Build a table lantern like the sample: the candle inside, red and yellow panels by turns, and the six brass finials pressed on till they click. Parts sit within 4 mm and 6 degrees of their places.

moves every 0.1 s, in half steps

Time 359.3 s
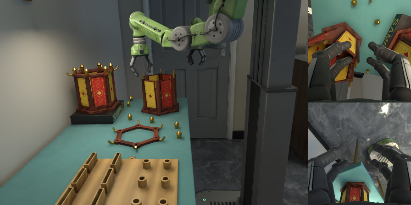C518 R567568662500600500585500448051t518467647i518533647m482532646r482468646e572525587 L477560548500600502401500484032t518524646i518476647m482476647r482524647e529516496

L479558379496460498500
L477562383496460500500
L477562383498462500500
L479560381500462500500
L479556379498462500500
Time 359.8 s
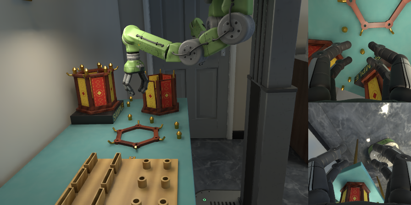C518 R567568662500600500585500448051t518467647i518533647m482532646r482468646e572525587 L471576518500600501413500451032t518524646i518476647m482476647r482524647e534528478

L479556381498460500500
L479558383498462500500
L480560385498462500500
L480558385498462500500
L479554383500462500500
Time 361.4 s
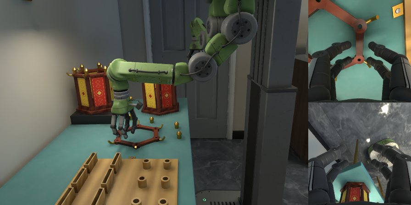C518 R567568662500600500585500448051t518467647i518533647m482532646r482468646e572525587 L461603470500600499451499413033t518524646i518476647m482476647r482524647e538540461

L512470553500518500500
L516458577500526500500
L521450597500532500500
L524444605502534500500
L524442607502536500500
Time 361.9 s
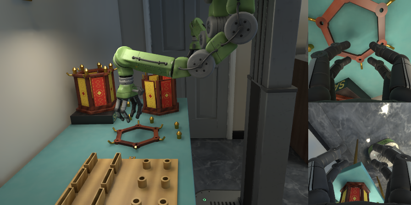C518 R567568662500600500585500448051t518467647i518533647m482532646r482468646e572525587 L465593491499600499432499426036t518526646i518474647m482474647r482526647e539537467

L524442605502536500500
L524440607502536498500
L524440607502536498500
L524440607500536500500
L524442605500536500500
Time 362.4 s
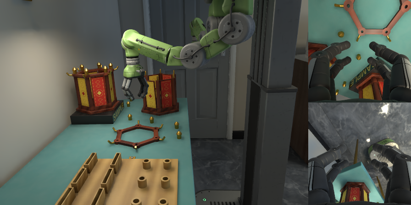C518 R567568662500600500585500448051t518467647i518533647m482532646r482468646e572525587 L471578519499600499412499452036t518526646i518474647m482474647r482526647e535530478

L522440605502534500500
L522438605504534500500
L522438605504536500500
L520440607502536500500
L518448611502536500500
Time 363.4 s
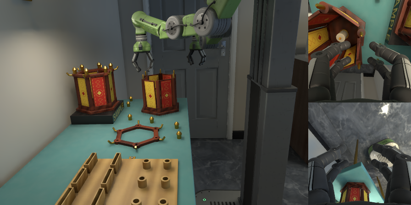C518 R567568662500600500585500448051t518467647i518533647m482532646r482468646e572526587 L479558574500600498400500509036t518526646i518474647m482474647r482526647e524505513

L501526516502506502500
L500516500
hold
hold
hold
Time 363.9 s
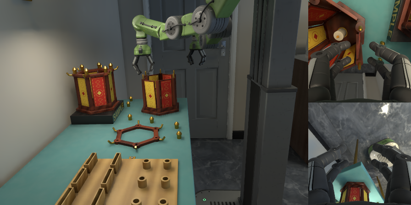C518 R567568662500600500585500448051t518467647i518533647m482532646r482468646e572525587 L479562577500600499401500512036t518526646i518474647m482474647r482526647e524506514

hold
L500508498502500500500
L500520496
L502534494502500500500
L504538496
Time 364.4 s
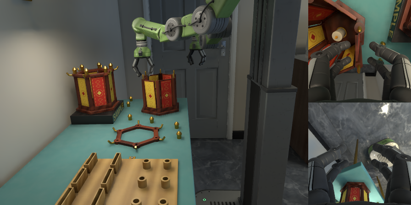C518 R567568662500600500585500448051t518467647i518533647m482532646r482468646e572525587 L479566577500600500401500512036t518526646i518474647m482474647r482526647e524508514

L504538496
L502530498
L502516498
L502504498
hold
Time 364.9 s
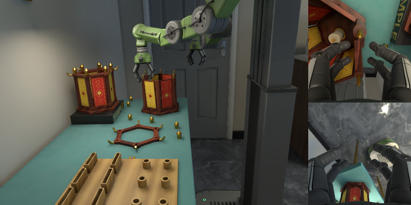C518 R567568662500600500585500448051t518467647i518533647m482532646r482468646e572525587 L479573577500600500401500512036t518526646i518474647m482474647r482526647e524510514

Lt500498500i500503500m500503500r500496500
Lt500492500i500509500m500509500r500490500
Lt500488500i500513500m500512500r500487500
Lt500488500i500511500m500511500r500494499
Lt500495500i500506499m500506499r500494499
Li500503499m500503499r500496499
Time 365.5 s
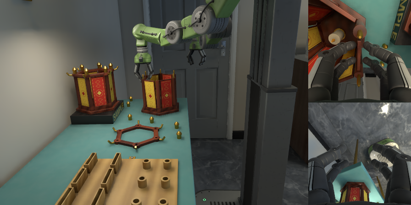C518 R567568662500600500585500448051t518467647i518533647m482532646r482468646e572525587 L479573577500600500401500512011t518513647i518486647m482486647r482515647e524510513

Lt500496498i500508497m500508497r500490497
Lt500499500i500501500m500501500r500499500
Lt500495498i500506498m500506498r500495498
Lt500493497i500510495m500511495r500490495
Lt500491496i500513494m500513494r500487494
Lt500496498i500507497m500507497r500493497
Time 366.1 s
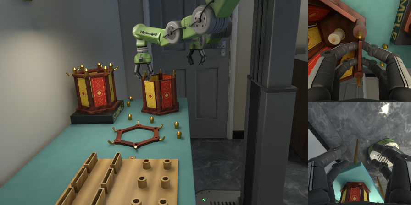C518 R567568662500600500585500448051t518467647i518533647m482532646r482468646e572525587 L479573577500600500401500512002t518509645i518492644m482492645r482509645e524510513

Lt500504500i500496500m500496500r500503500
Lt500510502i500489502m500489502r500510502
Lt500511502i500488502m500488502r500511502
Lt500507502
Li500496501m500496501
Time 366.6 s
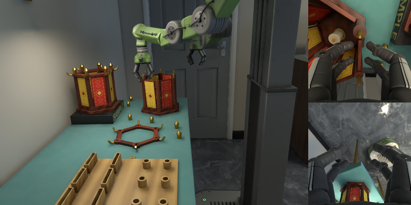C518 R567568662500600500585500448051t518467647i518533647m482532646r482468646e572525587 L479573577500600500401500512024t518520647i518480646m482480646r482519647e524510513

Lr500501500
hold
hold
hold
hold
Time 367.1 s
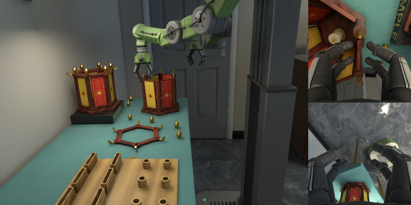C518 R567568662500600500585500448051t518467647i518533647m482532646r482468646e572525587 L479573577500600500401500512024t518520647i518480647m482480647r482520647e524510513

hold
hold
hold
hold
hold
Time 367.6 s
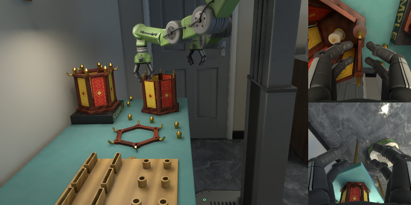C518 R567568662500600500585500448051t518467647i518533647m482532646r482468646e572525587 L479573577500600500401500512024t518520647i518480647m482480647r482520647e524510513

L502482498
L502460498t500502500i500498500m500498500r500502500
L502434498t500506500i500494500m500494500r500506500
L504420494500498500500
L507426487500484500500
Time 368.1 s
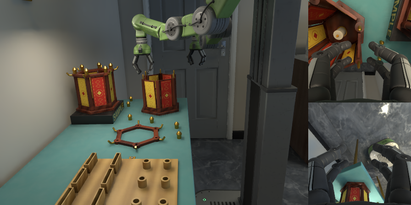C518 R567568662500600500585500448051t518467647i518533647m482532646r482468646e572525587 L479559576499600501401499510035t518525647i518475647m482475647r482525647e524506513

L512450475500466500500
L517472463500448500500
L521488454498436498500
L523498452498430498500
L522502450498428498500
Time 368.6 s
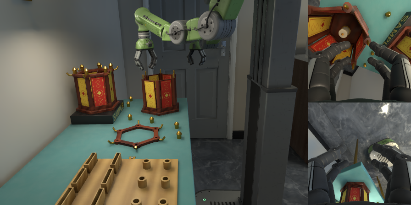C518 R567568662500600500585500448051t518467647i518533647m482532646r482468646e572525587 L483554567499600501409500460036t518526647i518474647m482474647r482526647e528510507

L520508450498428500500
L521516454498430500500
L517530463500442498500
L512538473500458498500
L507530485498478498500
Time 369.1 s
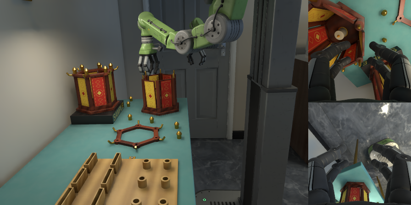C518 R567568662500600500585500448051t518467647i518533647m482532646r482468646e572525587 L487561558500600500439500420036t518526647i518474647m482474647r482526647e532520499

L504516494
L504504498500500500500
hold
L502498498
hold
L502500498
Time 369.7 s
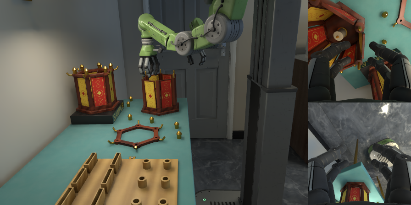C518 R567568662500600500585500448051t518467647i518533647m482532646r482468646e572525587 L487562558500600500440500420036t518526647i518474647m482474647r482526647e533521499

L502508498
L502520498
L502534498
L502540498502498502500
L502538498
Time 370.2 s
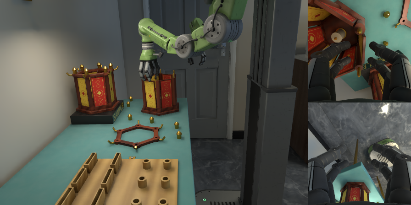C518 R567568662500600500585500448051t518467647i518533647m482532646r482468646e572525587 L487568558500600500440500420036t518526647i518474647m482474647r482526647e533525498

L502532498
L502518498500500500500
hold
hold
Lt500496500i500503500m500504500r500497500
Lt500490500i500509500m500509500r500491500
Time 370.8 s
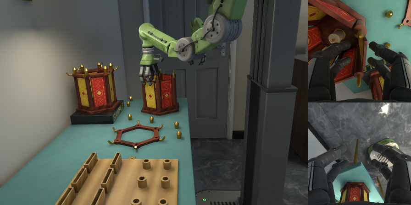C518 R567568662500600500585500448051t518467647i518533647m482532646r482468646e572525587 L487573558500600500441500419033t518524647i518475647m482475647r482525647e534527498

Lt500487500i500512500m500513500r500488500
Lt500497500i500506500m500506500r500494500
Lt500494498i500507498m500508498r500493498
Lt500497500i500503500m500503500r500498500
Lt500497499i500503499m500504499r500497499
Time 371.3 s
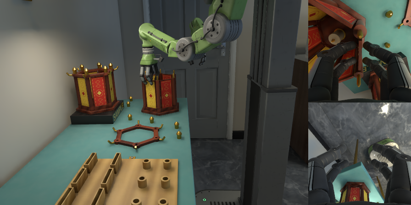C518 R567568662500600500585500448051t518467647i518533647m482532646r482468646e572525587 L487573558500600500441500419011t518513646i518486646m482487646r482514646e534527498

Lt500495498i500508497m500508497r500492497
Lt500499500i500501500m500501500r500499500
Lt500498500i500502500m500502500r500498500
Lt500495498i500506498m500507497r500494498
Lt500490496i500514494m500514494r500486494
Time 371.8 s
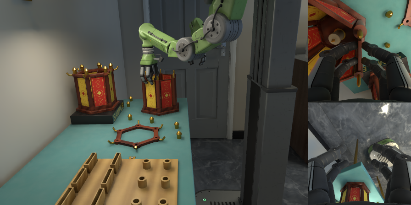C518 R567568662500600500585500448051t518467647i518533647m482532646r482468646e572525587 L487573558500600500441500419003t518509645i518490645m482491645r482510645e534527498

Lt500490496m500514494
Lt500496498i500507497m500507497r500493497
Lt500505500i500497500m500496500r500503500
Lt500511502i500490502m500489502r500510502
Lt500511502i500488502m500488502r500511502
hold
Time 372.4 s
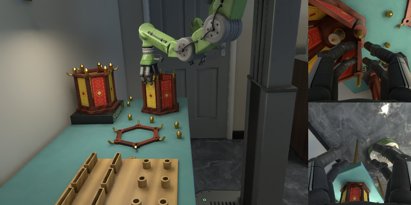C518 R567568662500600500585500448051t518467647i518533647m482532646r482468646e572525587 L487573558500600500441500419017t518518647i518484646m482484646r482516646e534527498

Lt500503500i500496501r500504501
Lm500499500r500501500
hold
hold
hold
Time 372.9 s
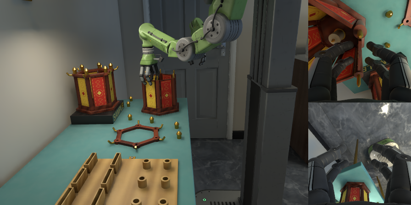C518 R567568662500600500585500448051t518467647i518533647m482532646r482468646e572525587 L487573558500600500441500419025t518520647i518480647m482480647r482520647e534527498

hold
hold
hold
L502482498
L502460498t500502500i500497500m500497500r500503500
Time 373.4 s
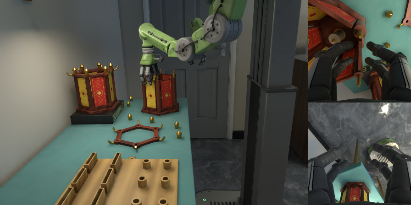C518 R567568662500600500585500448051t518467647i518533647m482532646r482468646e572525587 L487572558500600500441500419024t518520647i518480647m482480647r482520647e534527498

L504434498t500504500i500496500m500496500r500504500
L502422496t500503500
L495430484
L488458467
L476498440500498498500
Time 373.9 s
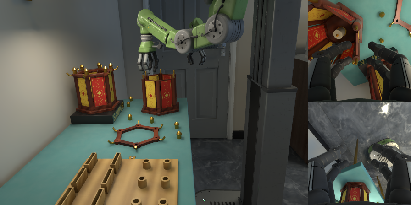C518 R567568662500600500585500448051t518467647i518533647m482532646r482468646e572525587 L486556555499600500441500419032t518524647i518476647m482476647r482524647e532519498

L464530414500496500500
L464550394498494500500
L470556386498494500500
L473560384
L475562383500496500500
